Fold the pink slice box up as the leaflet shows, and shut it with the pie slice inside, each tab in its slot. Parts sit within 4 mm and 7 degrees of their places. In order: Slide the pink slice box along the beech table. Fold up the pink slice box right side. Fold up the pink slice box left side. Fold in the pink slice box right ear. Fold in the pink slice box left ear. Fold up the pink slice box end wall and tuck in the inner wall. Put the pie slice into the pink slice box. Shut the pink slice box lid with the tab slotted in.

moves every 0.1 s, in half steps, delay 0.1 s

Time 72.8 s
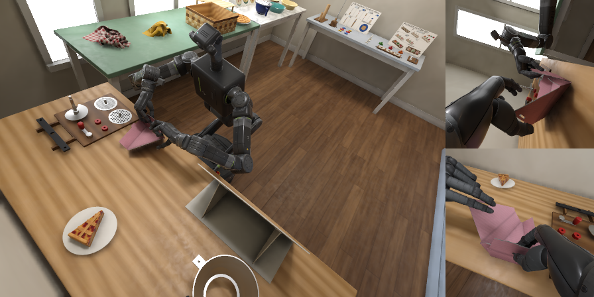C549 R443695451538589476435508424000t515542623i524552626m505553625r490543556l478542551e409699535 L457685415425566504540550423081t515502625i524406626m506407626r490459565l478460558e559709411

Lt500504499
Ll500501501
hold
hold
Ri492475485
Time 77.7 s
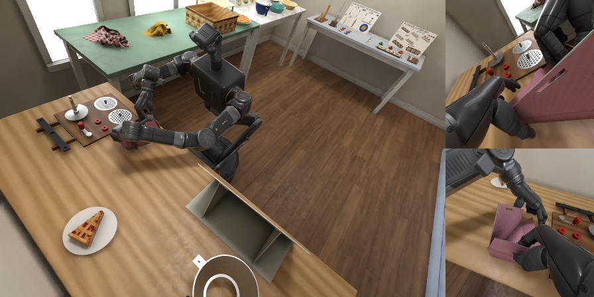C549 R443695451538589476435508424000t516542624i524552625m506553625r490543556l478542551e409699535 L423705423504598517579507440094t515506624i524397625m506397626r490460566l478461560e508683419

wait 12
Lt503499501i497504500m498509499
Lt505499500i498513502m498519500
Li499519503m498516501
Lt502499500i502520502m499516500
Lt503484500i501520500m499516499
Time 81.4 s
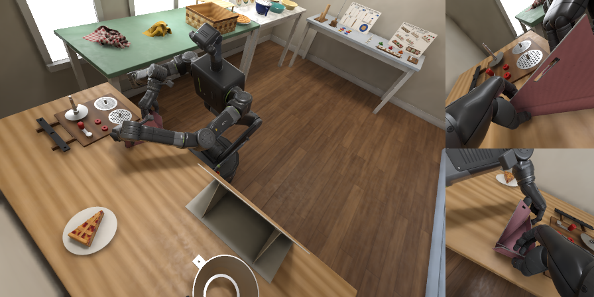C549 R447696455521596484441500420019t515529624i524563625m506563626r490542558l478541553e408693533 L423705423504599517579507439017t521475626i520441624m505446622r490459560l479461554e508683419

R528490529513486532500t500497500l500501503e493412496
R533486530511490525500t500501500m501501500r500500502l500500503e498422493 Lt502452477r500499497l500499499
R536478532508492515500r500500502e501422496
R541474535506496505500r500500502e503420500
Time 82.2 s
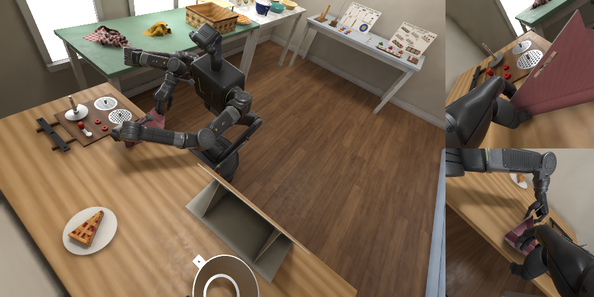C549 R459690469498600497451497413035t515522624i524572626m507571625r490541565l478540559e407658533 L423705423504599517579508439016t522475626i520440624m505446622r490457556l478459551e508683419

R534492534505500497500e509460505
R517494517
hold
hold
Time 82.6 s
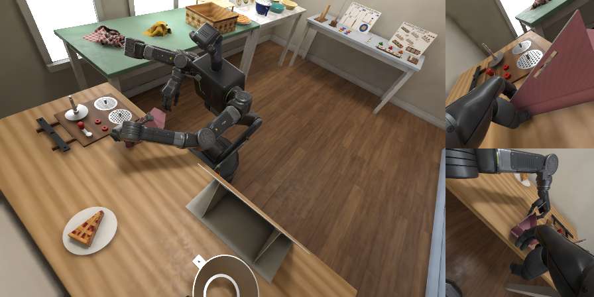C549 R465688475500600500450500413035t515522624i524572626m507571625r490541566l479539560e409649534 L423705423503599517579508439016t522475626i520440624m505446622r490457556l478459551e508683419

hold
Li500523489m500519487l500499500
hold
R502500501
R492506509500496500500
R480516517500490500500
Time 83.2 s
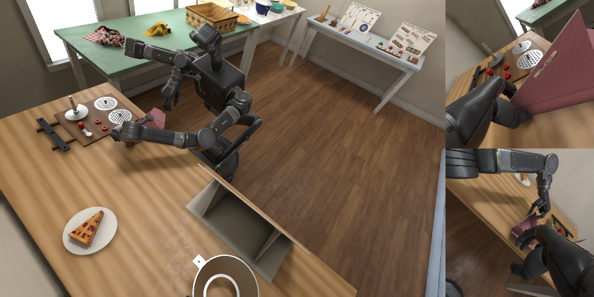C549 R465688475500600500450500413035t515522624i524572626m507571625r490541566l479539560e409649534 L423705423504598517579508439016t522475626i521440624m505447622r490457556l478458551e508683419

R471520523500486500500
R470522524500484500500 Lt500453478
R469520521499486502500
R470518514500488500500
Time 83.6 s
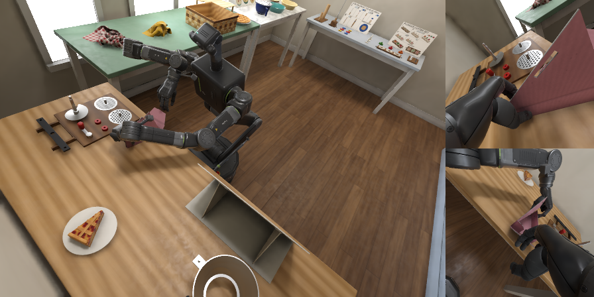C549 R460692479500600500458500409035t515522624i524572626m507571625r490541566l479539560e404655542 L423705423504598517579507439016t522475626i521441624m505447622r490457556l478458551e508683419

R472510500499494502500
R473504483497502500500
R476492467493508502500 Li499524488m499520486
R476486460492512504500 L503508500500500500500
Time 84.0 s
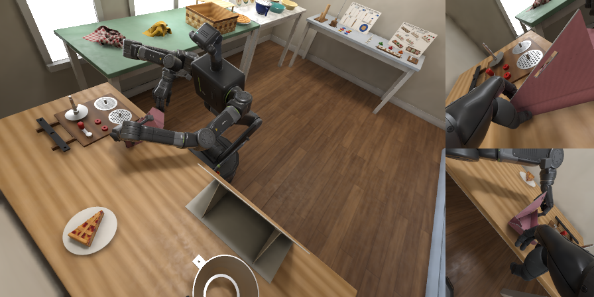C549 R455694480500600500462499407035t515522624i524572626m507571625r490541566l479539560e401659549 L423705423504598517579507439016t522475626i521441624m505447622r490457556l478458551e508683419

R478482458493510505500m499501501
R479482459495508503500m500501500
R479482459496504502500e505492488 L504506501
R480484462496502502500
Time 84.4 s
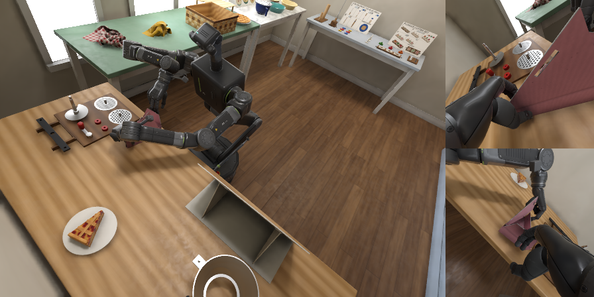C549 R449692471497600495456494410035t515522624i524572626m506572626r490541566l479539560e402659546 L422705423503598517579508439017t523475626i521441624m506447622r490457556l478458551e508683419

R478488464496500502500
R480492465495500503500
R478498464491500505500
R480504465488500505500
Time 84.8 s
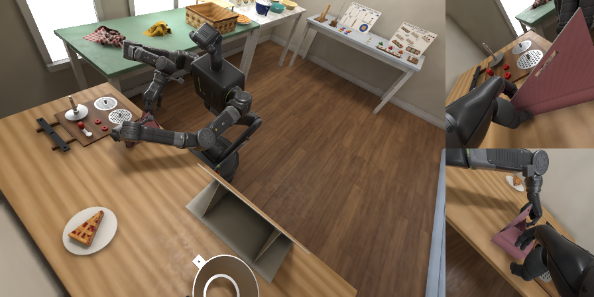C549 R445690463496600492455492411035t515522624i524572626m507572625r490541566l479539560e403658544 L423705423503599517579508439017t523475626i522441624m506447622r490457556l478458551e508683419

R481512466488500505500
R483518470488500505500m499501501
R485526474489500507500
R488532480491500505500
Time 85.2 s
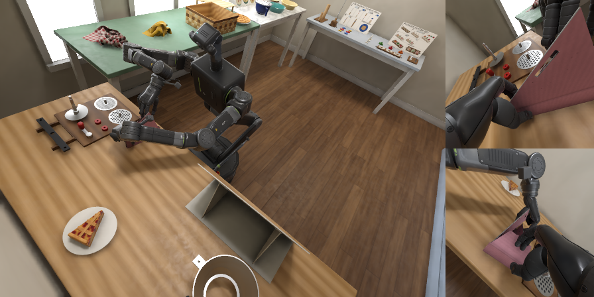C549 R441691456493599485456483412034t515522624i524571625m506571625r490541566l479539560e402662543 L423705423503599517579508439017t523475626i522441624m506447622r490457556l478458551e508683419

R492536485499500502500
R496538492507500495500m500502500e501514493
R501536498518500491500 Lt498453478m498520485
R503532503527500486500
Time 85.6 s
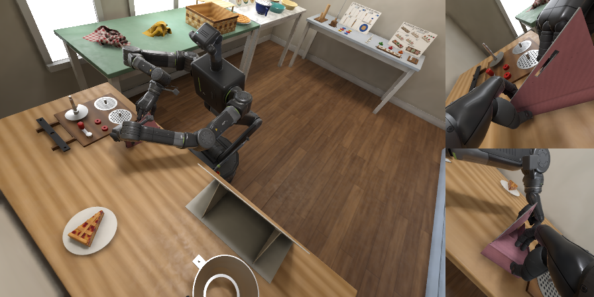C549 R439699452492598483456481412034t515522624i524572625m506571625r490541566l479539560e402666542 L423705423503599517579508439017t523475626i522441624m506447622r490457556l478458551e508683419

R505520504523500488500m501501501
hold
Ri499500500
Rm500499500
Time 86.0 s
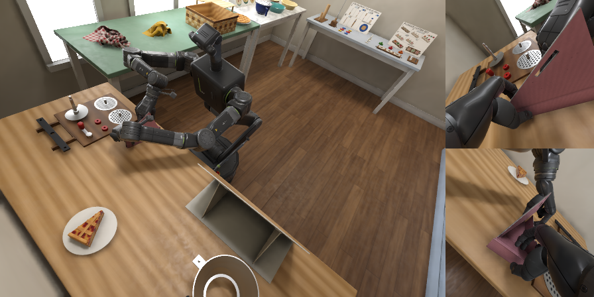C549 R439703453499600497455497411036t515522624i524572625m506573626r490541566l479539560e403666539 L423705423504598517579508439017t523475626i521441624m506447622r490457556l478458551e508683419

hold
R503500503498502496500m500498499
R506502502493504484500
R507502501489506473500
R509504502489506467500
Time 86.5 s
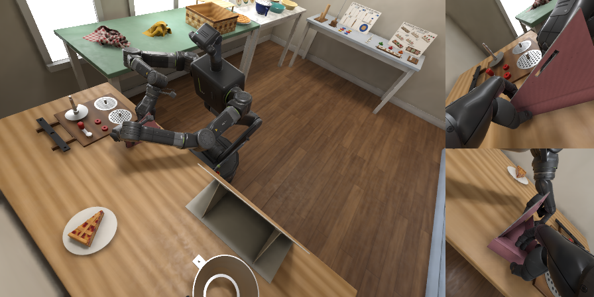C549 R440703453503600495454497411035t515522624i523572625m506573626r490541566l479539560e402667540 L423705423504598517579508439017t523475626i521441624m506447622r490457556l478458551e508683419

R509506502490506471500
R506510502493504481500
R506514502495502491500m500498500
R503516503
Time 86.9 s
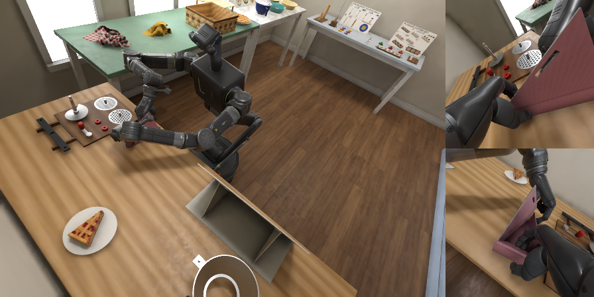C549 R442705453521597488450500413035t515522624i523572625m507573625r490541566l479539560e401674545 L423705423504598517579508439017t523475626i521441624m506447622r490457556l478458551e508683419

R503520503
R502526504
R503528505
Rr500498505
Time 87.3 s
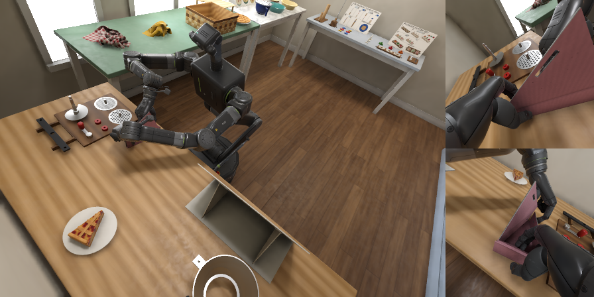C549 R442706453521597486450498413035t515522624i523572625m507571625r490541562l479539560e400675546 L423705423504598517579508439017t523475626i521441624m506447622r490457556l478458551e508683419

Rr500498506
Rr500498507 Lt497452478i498525488
hold
Ri501498500
Rt500504501i501495500r500499505
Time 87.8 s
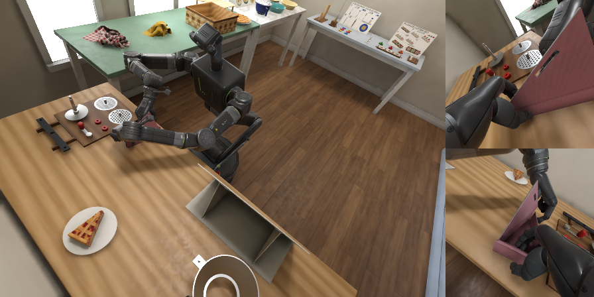C549 R442706453520597487450498413035t515522624i523572625m507571625r490541562l479539559e401675546 L423705423504598517579508439017t523475626i521441624m506447622r490457556l478458551e508683419

R503522505i500495500
Rt500504500i500495500r500499504
R505520507t500506500i499500500
hold
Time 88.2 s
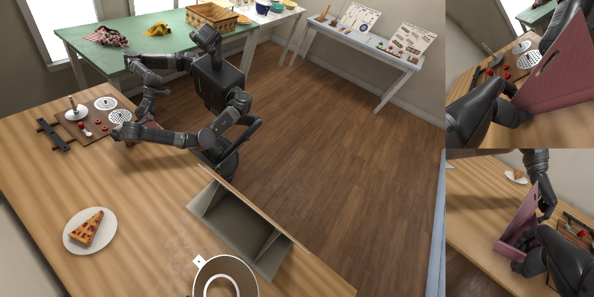C549 R442706453520597487450499413028t515526625i524568626m507571625r490541561l479539559e401675546 L423705423504598517579508439017t523475626i521441624m506447622r490457556l478458551e508683419

R505518507501502496500t500505500i500501500
Rt500505500
R505516507t500505500
Rt500504498i500496499m500497499
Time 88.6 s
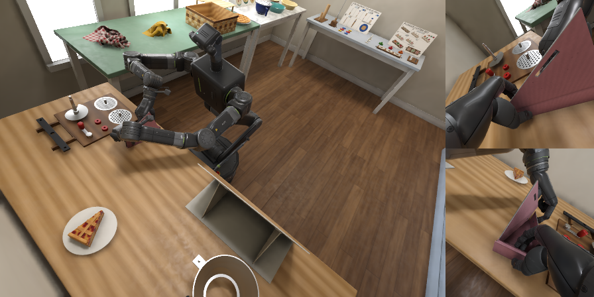C549 R442706453521597487450499413023t515532625i524569626m507571625r490541562l479539559e401675545 L423705423504598517579508439017t523475626i521441624m506447622r490457556l478458551e508683419

R505514507t502521491i498487496m499489496r500500502l500501498
R503508505t504536482i497480493m499481493r500500499l501500497
R503498505t506541477i497480492m499482492r500501498l501500497e499496507
R502488504i499486495m500488495r500501498l501501497
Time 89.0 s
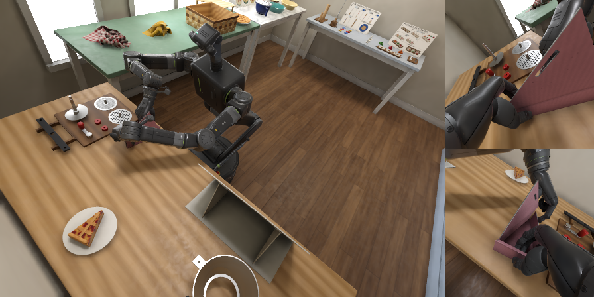C549 R442706453521597488451500413011t515536623i522560623m506562622r490543561l479539558e401675545 L423705423504598517579508439017t523475626i521441624m506447622r490457556l478458551e508683419

R502480504t506540477i499485495m499486494r500501498l501501497
R500480503i498484494r500500498
R497486497t505538478i498486495m499489496l500500498
R495498496i498487495r500500498l500500498 Lt507455478i498523487m498518487
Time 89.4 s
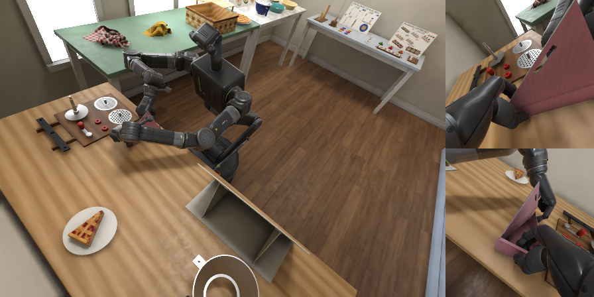C549 R443704454522597488450501413000t516540622i523556623m505556620r490544558l479540554e401673546 L422705423503599516579507440011t514473625i521443623m506449620r490457556l478458551e508683419

R494508495t505538477l500500498
R492512494t505539476i498489496r500500498l500501498 Lt512457479
R492514494i497487494m500492495 Lt509454475i499513494m499509496
R492518494t506539477
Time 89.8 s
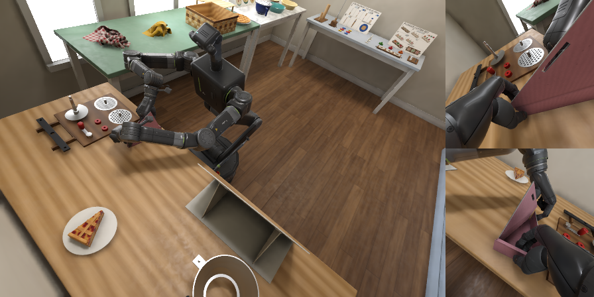C549 R443705454523597487450501413000t516539623i523554623m505554621r490543556l478541552e401674546 L422705422503599516580507440007t512470624i522446622m506451619r490457556l478458551e508683419

R492524494m500492496l500501499
R492524494
hold
hold
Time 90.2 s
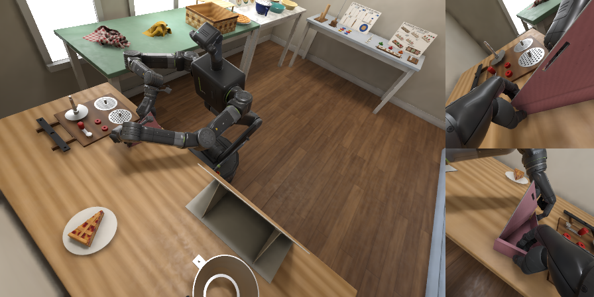C549 R443706454523596486450499413000t516539623i521554622m505554620r490543555l478542551e400675547 L422705422503599516580507441007t513469624i524444623m507450620r490457556l478458551e508683419

hold
R494512492
R494502492
R494492492
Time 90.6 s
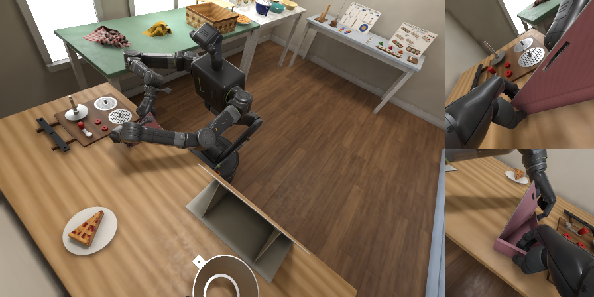C549 R443706454523596487450500413000t516538623i521554622m505554620r490543555l478542551e400675547 L422705422503599516580507441007t513469624i524444623m507450621r490457556l478458551e508683419

R492484494
R492482494 L507502514
R492486494
R492498494
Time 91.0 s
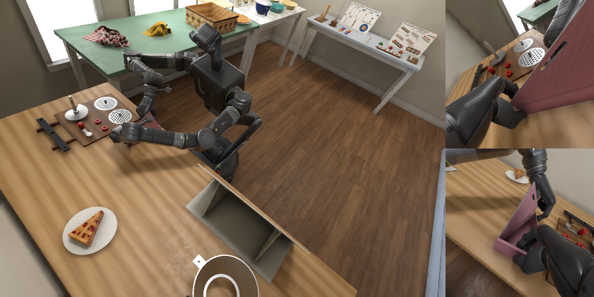C549 R443704454523597488450501413000t516538623i521554623m505554621r490543555l478542551e401674546 L422705422503599516580507441007t513468624i525443623m507449621r490457556l478458551e508683419

R492508494
R490512494t505540476
R490514494
R490518494
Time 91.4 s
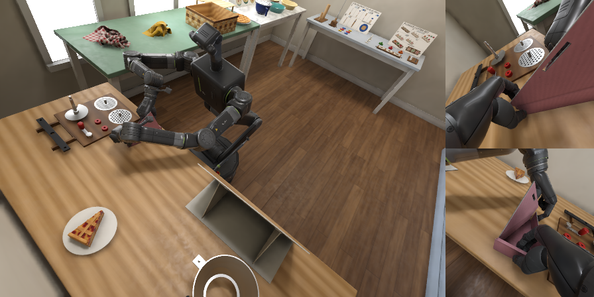C549 R444706454523596487450501413000t516538623i521554622m505553620r490543555l478542551e401675546 L422705422503599516580508441007t513468624i525443623m507449621r490457556l478458551e509683419

R490522494
R490524494
hold
hold
Rt502522491i500494498m500496499 Lt504476491i497508497m499506497
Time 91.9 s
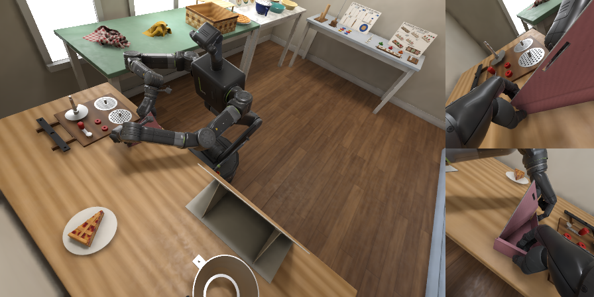C549 R444706454523596486451500413000t516538623i521553622m505553620r490543555l478542551e401675547 L422705422503599516580508441007t513468624i525443623m507449621r490457556l478458551e508683419

R491520495t499500500i500500501m500500501 Lt500499500i500501500m500501500
R494518495t500499500i500501500m500501500 Lt500501500i501499500m500499500
Rt499501499i500503500m500503500e500500497 Lt501501500i501498500m500498500
R501510498500502500500t499502499i500504500m500503500 Lt502500499i500498499m500497500
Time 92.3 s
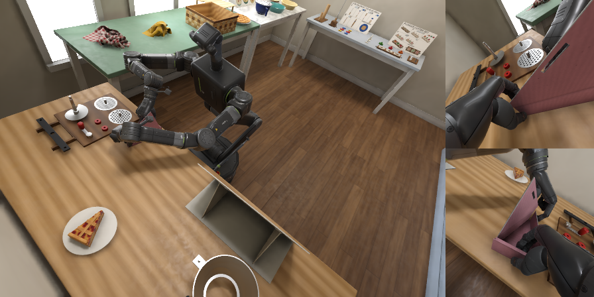C549 R443707454522597487450500414006t518533625i521554623m505553620r490543554l478542550e401676546 L422706423503599517580507440012t511472624i525442624m507449621r490457556l478458551e508683419

R503506500t499502498i500504500m500503500l500500501 Lt502500499i500498500m500497500
R506494502500502497500t498494499i500509501m500509502r500499502l501498503 Lt503505500i500490501m501488502r500501504l501502502
R509480502500504497500t497493500i501509502m501510504r500498508l501498506 Lt504511500i500481501m500482503l500501503
R510464503r500496508 Lt504513500i499482501m500481503r500503504l501502505
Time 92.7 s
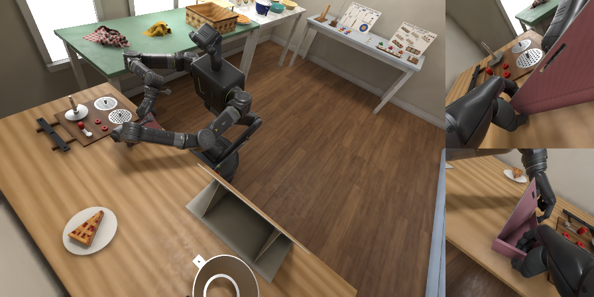C549 R443706454522597487448500414017t516529623i522561623m505560621r490543556l478540552e400674546 L423706423504598517579507439024t513475624i525434624m507440622r490458558l478459552e508684419

R507452504t499498501i502503502m501504503r500498507l501499506 Lt501507500i499491501m499488502r500501505
R505446504i501502501r500501503 Lt500501500i499500500m499494501r500501505
R503446503t500501500r500500502l500500502 Lr500500504l500500502
R503464500m500501500r500500502l500500501 Li500502500
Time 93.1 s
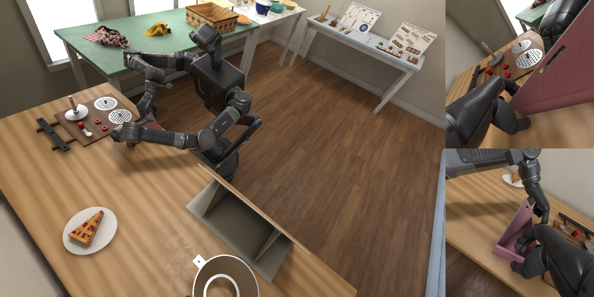C549 R444697454522597486447500415026t515525624i523567625m506567625r490541564l479539559e401670545 L423706423504599517579507439046t515484624i524422625m506424625r490460564l479461556e509684419

Lr500500502l500500502
hold
hold
Ll501500501
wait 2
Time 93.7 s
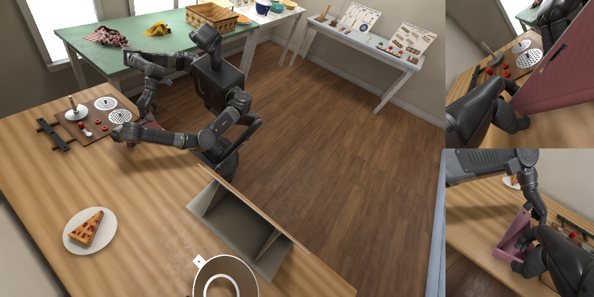C549 R444694454522597486447500415026t515526624i523567625m506567625r490540566l479539559e401668544 L423706423504598517579507439045t515484624i524423625m506424625r490460566l479461559e509684419

R500500503
hold
hold
hold
R492462509500502500500 L500478500
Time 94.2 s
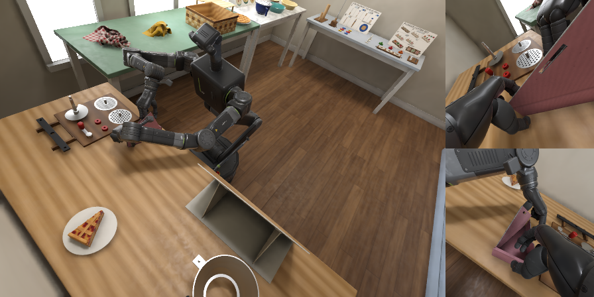C549 R444694454522597486447500415026t515526624i523567625m506567625r490540566l479539559e401668544 L423706423504598517579507439045t515484624i524423625m506424625r490460566l479461559e509684419

R482426521e499460520 L500456497
R468408538500502500500 L501436496
R458422553502504501500 L507432495
R450440563504510501500 L515424492500498500500
